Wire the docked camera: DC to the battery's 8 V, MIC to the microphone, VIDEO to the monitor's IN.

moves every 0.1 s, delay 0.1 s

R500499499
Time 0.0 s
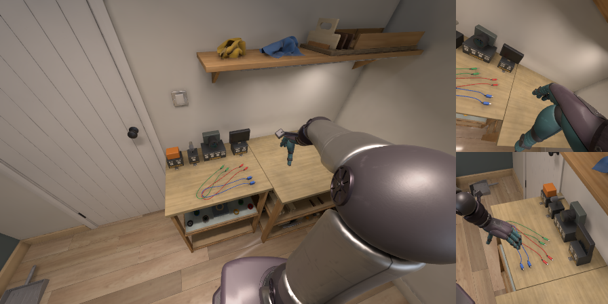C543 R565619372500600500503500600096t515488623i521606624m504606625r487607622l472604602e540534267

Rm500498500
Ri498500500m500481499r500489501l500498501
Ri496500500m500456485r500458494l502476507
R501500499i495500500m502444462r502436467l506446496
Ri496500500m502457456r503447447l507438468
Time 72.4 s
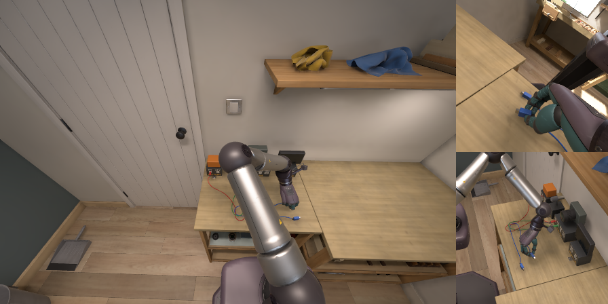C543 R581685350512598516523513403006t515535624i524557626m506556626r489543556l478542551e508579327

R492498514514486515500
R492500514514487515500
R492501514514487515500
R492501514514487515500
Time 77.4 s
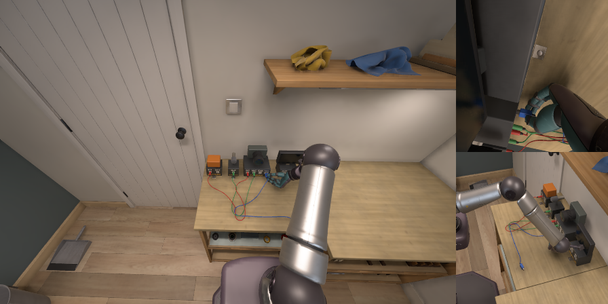C543 R564692395410520538514597482006t514536624i523556625m507556626r489543556l478542551e572587331

R498497507500501500500t503521492i498489496m499489495
R498497508t504523491i498488496m499488494
R498496510t504524491
R498496511i498488495
R497496511500501501500
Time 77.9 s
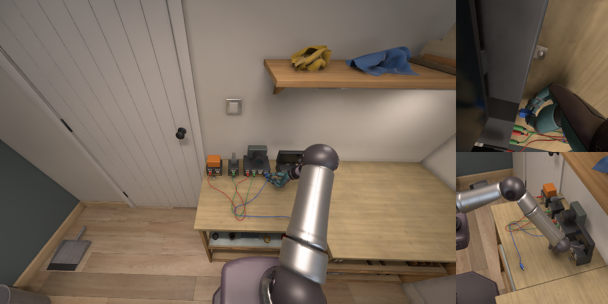C543 R564692396410520538514597481005t513537624i524557626m507557626r489543556l478542551e572588332

R497495512
R497495513
R496494514501501500500
hold
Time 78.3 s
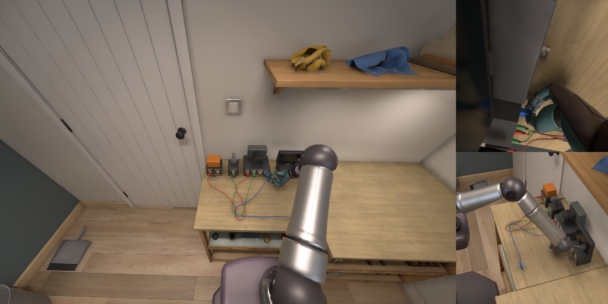C543 R564692397410520538513597479005t513538624i524557626m507558626r489543556l478542551e571589332

hold
R498496507
R498497503504500500500
R498498499
R498499496504500500500
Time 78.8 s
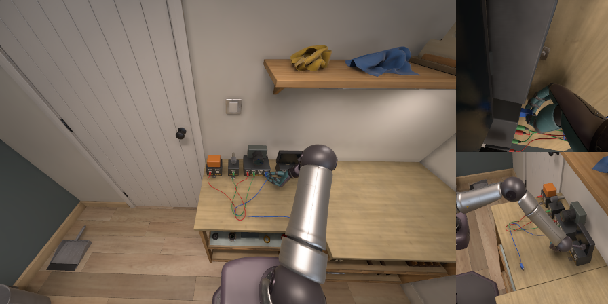C543 R564692397410520538513597480005t514538624i524558626m507558626r489543556l478542551e572588332

R498499496
hold
hold
R498499498501500500500
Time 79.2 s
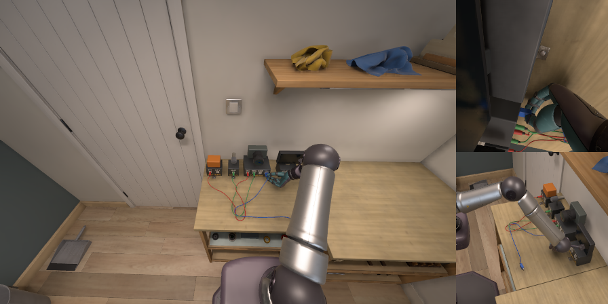C543 R564692396410519539513598482005t515537624i524558626m507557626r489543556l478542551e572587330

hold
hold
hold
R500499499
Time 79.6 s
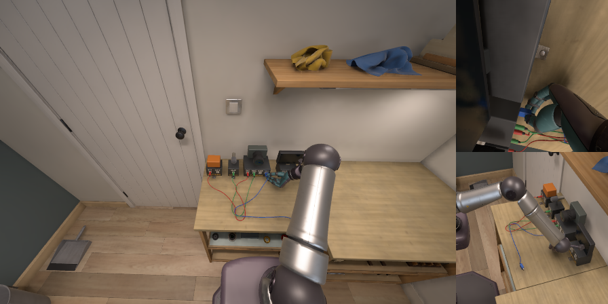C543 R564692396410519539513598483005t515537624i524558626m507557626r489543556l478542551e572587330

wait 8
Rt501515494i498492497m498492496r500499502l500499501
Rt500502498i499501499m499501498r500499504l501498505
Rt500494500i500506500m500506500r501498508l501499506
Rt500493500i500506499m500507499l501499504
